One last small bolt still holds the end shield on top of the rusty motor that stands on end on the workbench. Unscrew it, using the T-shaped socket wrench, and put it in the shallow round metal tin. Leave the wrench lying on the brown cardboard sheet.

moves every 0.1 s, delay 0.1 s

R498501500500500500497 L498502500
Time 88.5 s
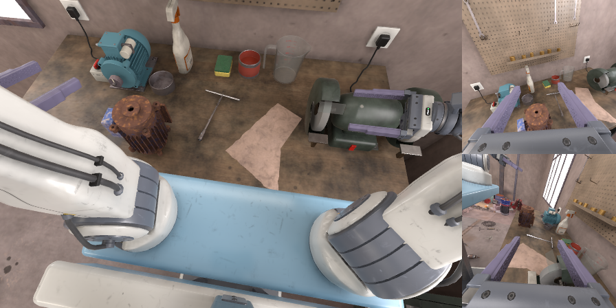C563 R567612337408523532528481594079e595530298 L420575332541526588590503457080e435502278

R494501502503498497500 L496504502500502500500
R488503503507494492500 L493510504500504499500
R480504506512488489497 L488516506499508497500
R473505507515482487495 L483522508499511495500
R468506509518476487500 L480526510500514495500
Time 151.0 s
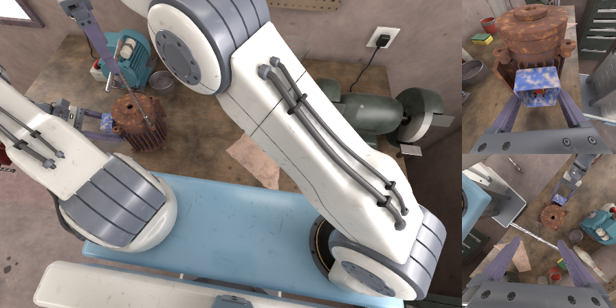C563 R436582349499600501472499596080e487539306 L403664358579560510512500401062e385570326

R495501503500563500500
R495505503500551500500
R495517503499533500500
R495527503500518500500
R496530502
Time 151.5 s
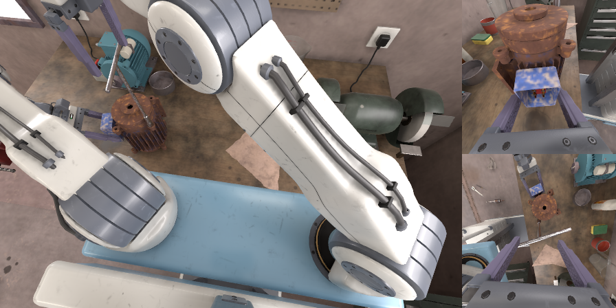C563 R436585349500600501544500590080e488537305 L403664358579560510512500401062e385570326

R497525502500502500460
R497516501500500500460
R497508502500500500460
R497503502500500500460
R496502502
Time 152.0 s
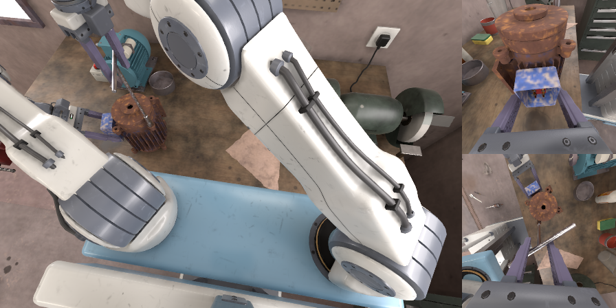C563 R436593349500600501548499587026e490535304 L403664358579560510512500401062e385570326

hold
R496501502500495500500
R496501502500485500500
R496501502500472500500
R496501502500455499500
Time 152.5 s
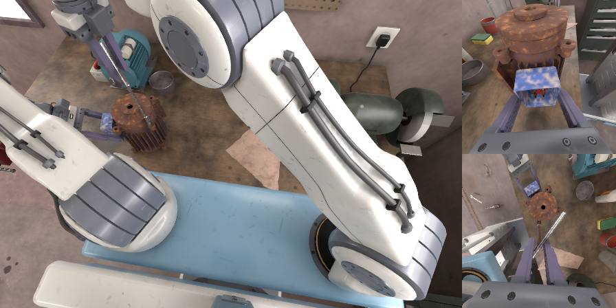C563 R436593350499600501544500590018e490535304 L403664358579560510512500401062e385570326

R496501502500441499500
R496501501500432499500
R495501501500427499500
R496501501500426499500
R496501502500425499500
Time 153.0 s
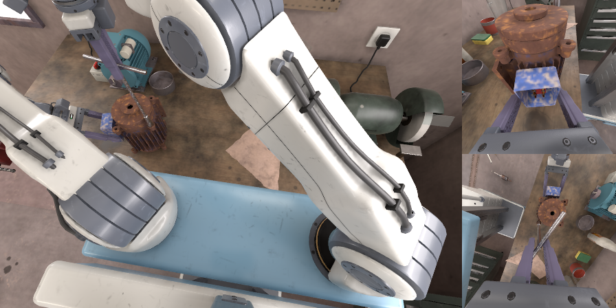C563 R436593350500600501468499595018e489535304 L403664358579560510512500401062e385570326

R496501502500425500500
R496501502500425499500
R496501501500426499500
R496501501500426499500
R496501501500425499500
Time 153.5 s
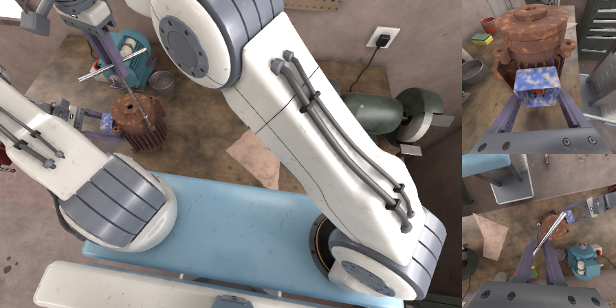C563 R436593350499600501403499526018e489535304 L403664358579560510512500401062e385570326

R496501501500425499500
R496501502500425499500
R496501502500425499500
R496501502501425499500
R496501502501426500500
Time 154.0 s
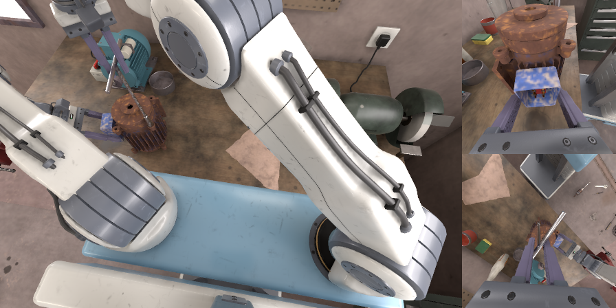C563 R436593350500600500425500434018e489536305 L403664358579560510512500401062e385570326

R496501501501426500500
R496501502500425500500
R496501502501425499500
R495501502501425499500
R495501502501425500500
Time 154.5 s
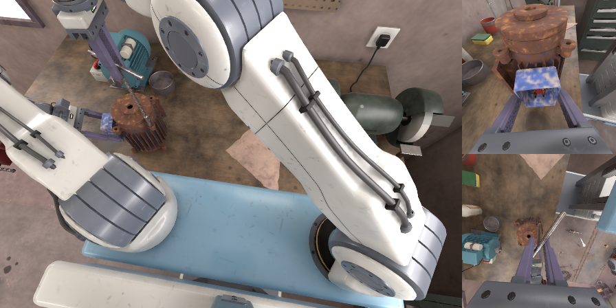C563 R436593350500600500512500401018e489535304 L403664358579560510512500401062e385570326

R495501502500425500500
R496501502500425500500
R496501502500426500500
R496501501500426500500
R496501501500426500500
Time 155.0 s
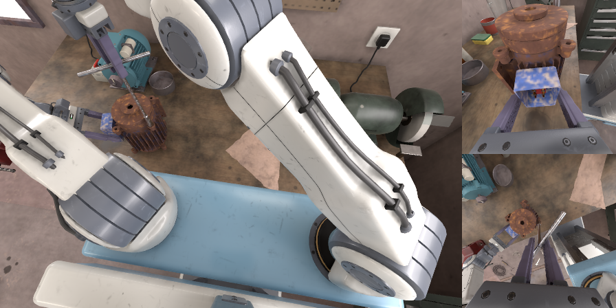C563 R436593350500600500589501455018e489535305 L403664358579560510512500401062e385570326

R496501502500425499500
R496501502500427499500
R496501502500435500500
R496501502500446500500
R496501502500463500500
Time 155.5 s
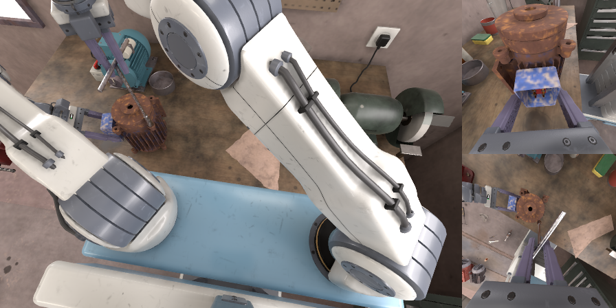C563 R436593350500600500587500549018e489535305 L403664358579560510512500401062e385570326

hold
hold
hold
hold
hold
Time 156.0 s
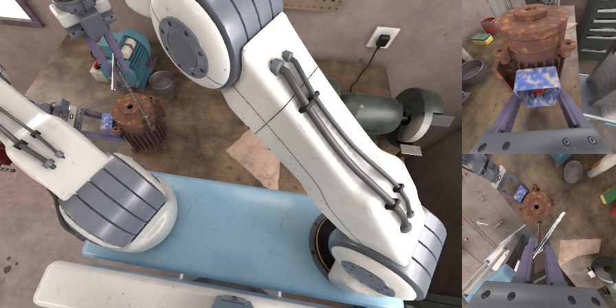C563 R436593350499600500578500562018e489535305 L403664358579560510512500401062e385570326

R496500502500497500540
R496498502500498500540
R495487502500502500540
R495474502501509500524
R495469502500520500500
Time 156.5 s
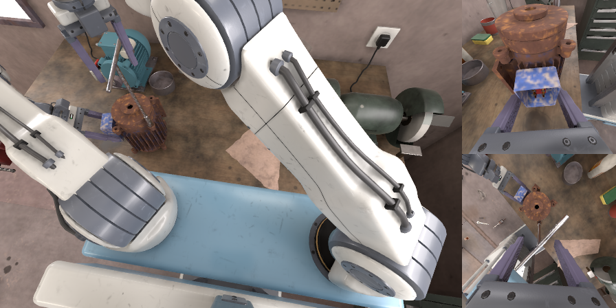C563 R436589349499600500579500561080e489536305 L403664358579560510512500401062e385570326

R495470503500531500500
R495480503500546500500
R495489503500559500500
R495495503499568500500
R495498503499572500500
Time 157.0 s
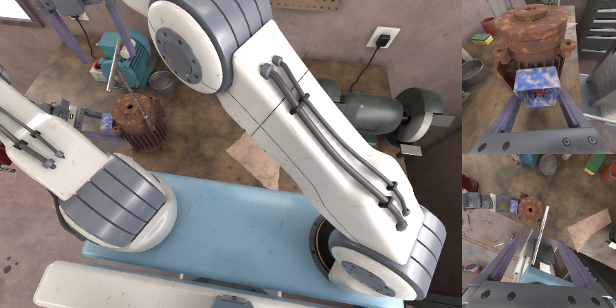C563 R436582349499600501600501492080e488538306 L403664358579560510512500401062e385570326

R495499503499574500500
R495499503499574500500
R495498503499575501500
R495498504500575501500
R495498504500575500500
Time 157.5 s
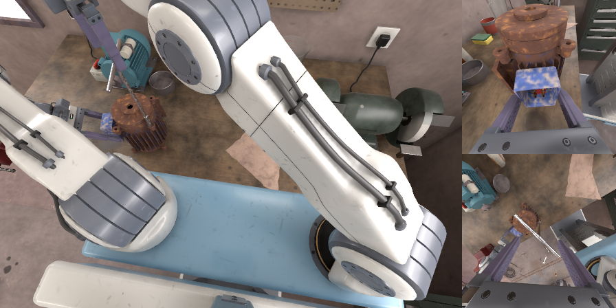C563 R436582349499600501553501415080e488538306 L403664358579560510512500401062e385570326

R495499503499574500500
R494499503499574500500
R495499503499574500500
R495499503499575500500
R495499503499575501500
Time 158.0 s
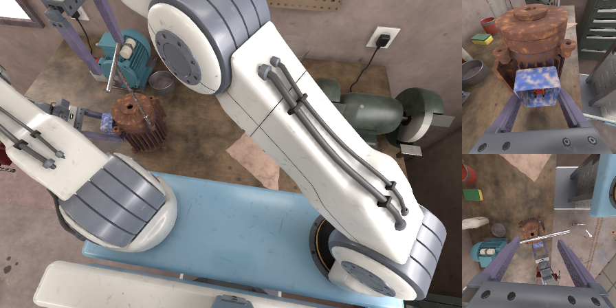C563 R436582349500600501455500411080e487539306 L403664358579560510512500401062e385570326

R495499503500575501500
R495499503500574500500
R494499503499574500500
R494499503499574500500
R495499504499575501500
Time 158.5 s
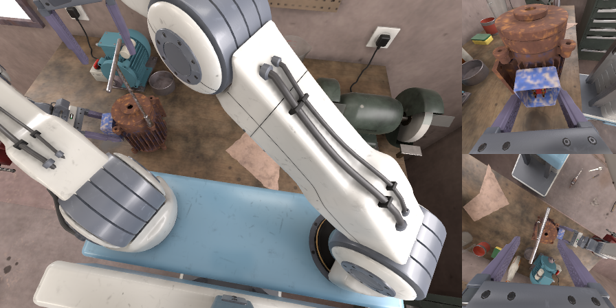C563 R436582349500600501400500503080e487539306 L403664358579560510512500401062e385570326

R495499504499575501500
R495498504499575501500
R495498503499574500500
R494498503499574500500
R494499503500574500500
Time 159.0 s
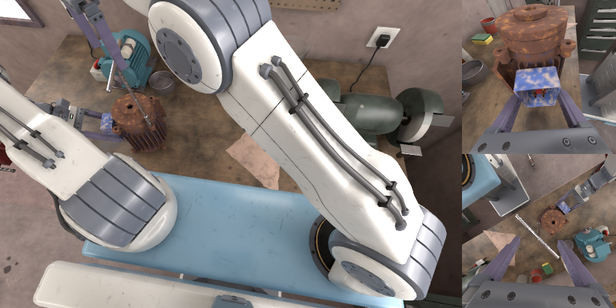C563 R436582349499600500452499588080e488539306 L403664358579560510512500401062e385570326

R494499503500575500500
R495499503500573500500
R495501503499564500500
R495505503499552500500
R495517503500534500500
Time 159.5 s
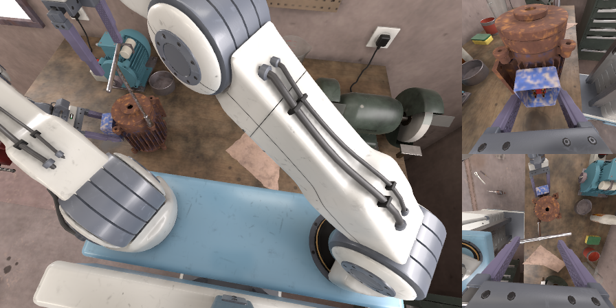C563 R436583349500600501532500595080e488539306 L403664358579560510512500401062e385570326

R496528503500518500500
R497530502
R497525502500502500460
R497516502500501500460
R496508502500500500460
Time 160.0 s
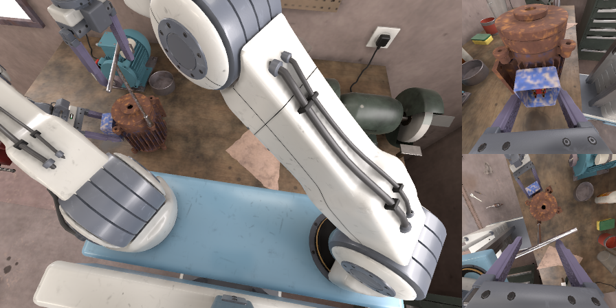C563 R436592349500600501547500588042e489535304 L403664358579560510512500401062e385570326

R496503502500500500460
R496501502500500500490
R496500501500499500490
R496500501500496500491
R496500502500485500491
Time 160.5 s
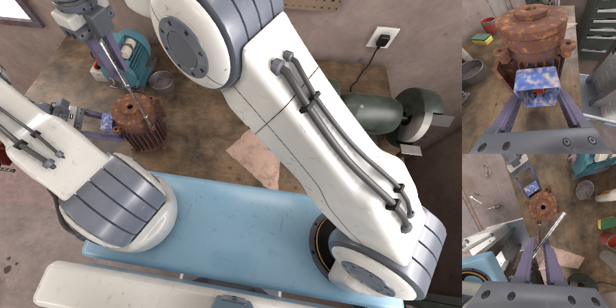C563 R436593349499600501548500587018e490535304 L403664358579560510512500401062e385570326

R496500502500472499491
R496500502500455499500
R496500502500441499500
R496500502500433500500
R496500502500428500500
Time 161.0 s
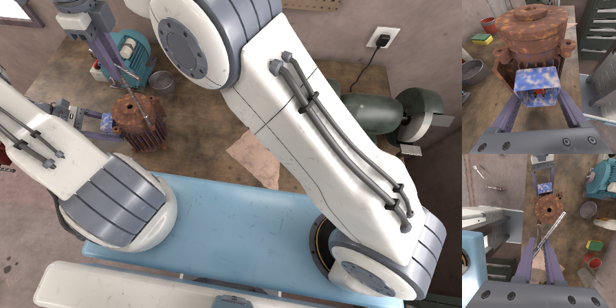C563 R436593349500600501495499600018e489536304 L403664358579560510512500401062e385570326

R496500502500427500500
R496500502500426500500
R496500502500426500500
R496500502500426500500
R496500502500426500500
